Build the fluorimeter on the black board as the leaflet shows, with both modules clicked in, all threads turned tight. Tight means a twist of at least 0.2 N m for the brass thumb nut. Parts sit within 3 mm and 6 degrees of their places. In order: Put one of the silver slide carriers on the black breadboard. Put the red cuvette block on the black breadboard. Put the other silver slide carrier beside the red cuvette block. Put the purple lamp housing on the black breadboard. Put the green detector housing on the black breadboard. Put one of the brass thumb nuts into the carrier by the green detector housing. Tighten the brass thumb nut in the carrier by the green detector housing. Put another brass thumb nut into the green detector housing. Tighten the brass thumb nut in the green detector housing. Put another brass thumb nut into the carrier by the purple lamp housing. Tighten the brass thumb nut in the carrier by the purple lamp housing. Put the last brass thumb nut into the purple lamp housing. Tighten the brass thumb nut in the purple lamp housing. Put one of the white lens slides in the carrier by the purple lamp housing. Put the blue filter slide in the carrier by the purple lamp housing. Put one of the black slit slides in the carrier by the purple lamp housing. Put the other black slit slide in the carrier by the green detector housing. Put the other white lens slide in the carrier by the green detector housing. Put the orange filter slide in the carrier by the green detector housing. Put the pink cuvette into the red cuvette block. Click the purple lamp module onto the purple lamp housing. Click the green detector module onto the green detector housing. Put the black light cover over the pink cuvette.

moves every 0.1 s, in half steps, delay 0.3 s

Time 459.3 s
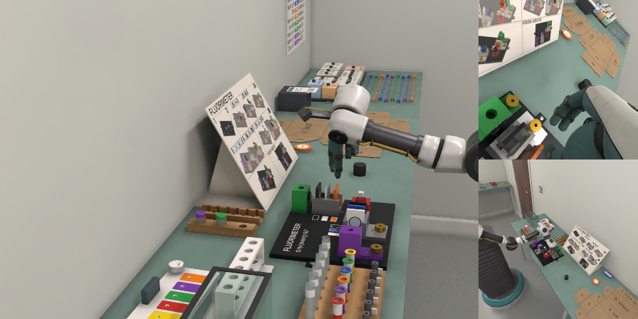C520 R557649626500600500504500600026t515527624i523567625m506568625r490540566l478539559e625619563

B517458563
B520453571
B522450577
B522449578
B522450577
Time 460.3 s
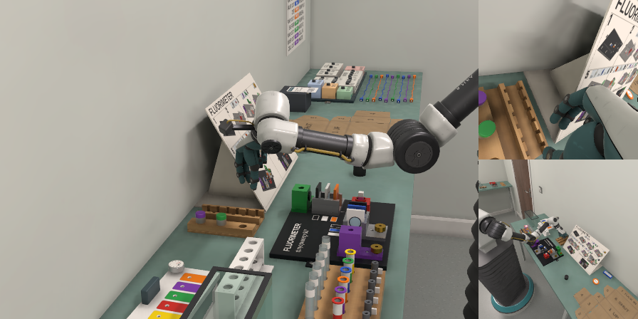C520 R500649611500600500462500592031t514524624i524570625m506570625r490540566l479539559e591618581

hold
hold
hold
hold
hold
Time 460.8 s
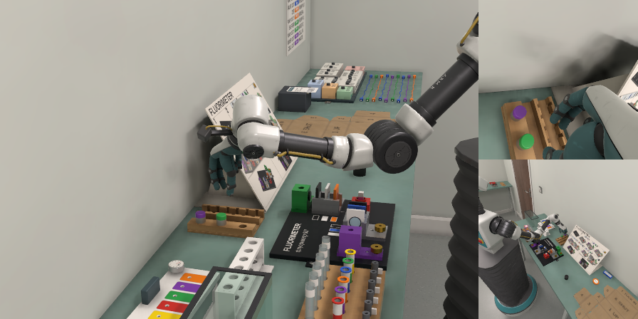C520 R489649603500600500453500588031t514524624i524570625m506570625r490540566l479539559e580619583

hold
hold
hold
hold
hold
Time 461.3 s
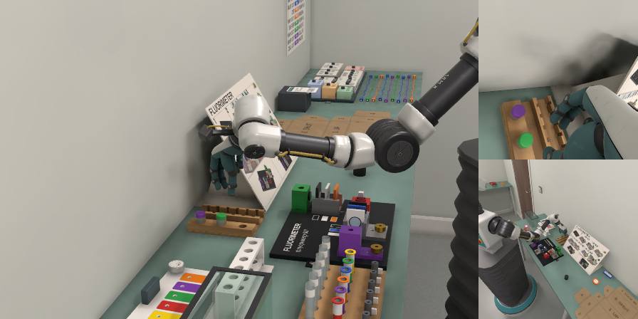C520 R489649604500600500453500588031t514524624i524570625m506570625r490540566l479539559e580618583

hold
R482496501500490500500
R461494503500480500500
R439492506500470500500
R432496505501466502500
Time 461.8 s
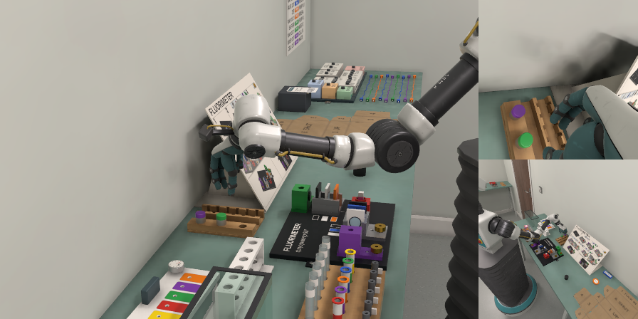C520 R489649603500600500453500588031t514524624i524570625m506570625r490540566l479539559e580619583

R440512503499468503500
R458526503499476503500
R480524502
hold
R501498497
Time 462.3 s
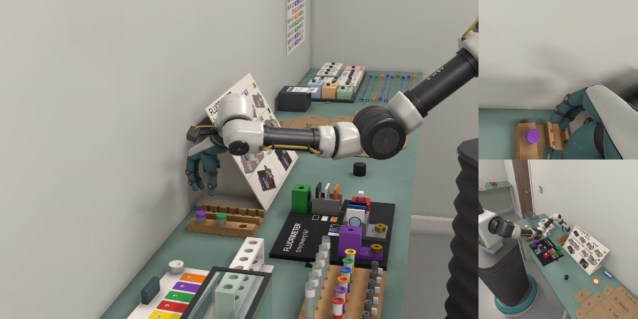C520 R475650605500600500434500575031t514524624i524570625m506570625r490540566l479539559e573611585

hold
hold
R501524497500498500500
R501552497
R503566496
R504554498
